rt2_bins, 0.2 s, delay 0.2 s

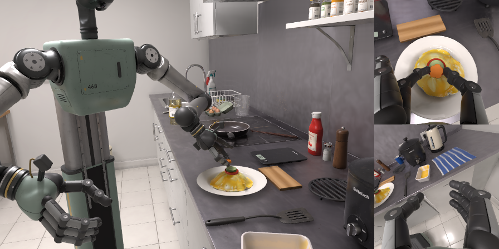R 662 -344 226, 63 64 -44, 59 -76 -25, 53, tips 0 -36 145, 23 34 147, 0 35 147, -23 35 146. L 481 279 97, 54 39 -75, 56 -83 -3, 24, tips 0 22 145, 23 -96 135, 0 -20 147, -23 -99 133. Base. Camera 1161 -569 531, -70 67 -25, 70 71 -5

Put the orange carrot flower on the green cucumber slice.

0 128 128 128 128 128 128 148 128 128 128 128 128 128 128 128 128 128 128 128 128 129 124 128 128 128 237 128 128 128 128 128 128 128 128 128 128 128 128 128 128 128
